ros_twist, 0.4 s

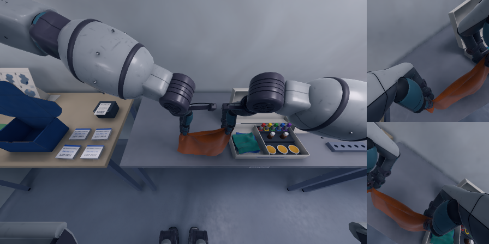R 461 -195 228, -23 -2 -97, 97 4 -23, 0, tips 20 50 153, 32 62 155, 5 60 154. L 462 -9 224, -24 1 -97, -97 3 24, 0, tips 20 -48 154, 31 -63 155, 6 -61 154. Base. Head 0 50. Camera 134 -1 671, 64 0 -77, 0 -100 0

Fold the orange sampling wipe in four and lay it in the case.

right_twist: {linear: {x: 0.064, y: -0.002, z: -0.061}, angular: {x: 0.02, y: -0.10, z: 0.00}}
right_gripper: {position: 0.000}
right_thumb: {thumb_x: 0.000, thumb_y: 0.000, thumb_z: 0.000}
right_index: {index_x: 0.000, index_y: 0.000, index_z: 0.000}
right_middle: {middle_x: 0.000, middle_y: 0.000, middle_z: 0.000}
left_twist: {linear: {x: 0.066, y: 0.000, z: -0.060}, angular: {x: 0.01, y: -0.09, z: 0.00}}
left_gripper: {position: 0.000}
left_thumb: {thumb_x: 0.000, thumb_y: 0.000, thumb_z: 0.000}
left_index: {index_x: 0.000, index_y: 0.000, index_z: 0.000}
left_middle: {middle_x: 0.000, middle_y: 0.000, middle_z: 0.000}
cmd_vel: {linear: {x: 0.000, y: 0.000}, angular: {z: 0.000}}
head: {pan: 0.00, tilt: 0.00}
